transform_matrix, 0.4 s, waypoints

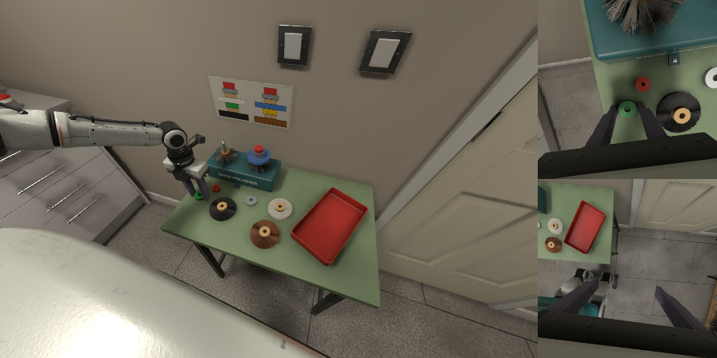R 320 -312 373, 0 0 -100, 0 -100 0, 128. L 424 424 13, 0 0 -100, 6 -100 0, 49. Base. Head 22 48. Camera 143 30 546, 62 25 -74, 38 -93 0
right matrix: 1.000 0.001 0.001 0.320 0.001 -1.000 0.000 -0.312 0.001 0.000 -1.000 0.373; gripper: 0.128
left matrix: 0.998 0.061 0.001 0.424 0.061 -0.998 0.000 0.424 0.001 0.000 -1.000 0.013; gripper: 0.049
base: 0.000 0.000 0.000
head: 0.387 0.831

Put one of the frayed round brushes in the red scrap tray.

left matrix: 0.998 0.066 -0.002 0.424 0.066 -0.998 0.002 0.424 -0.002 -0.002 -1.000 0.017; gripper: 0.061
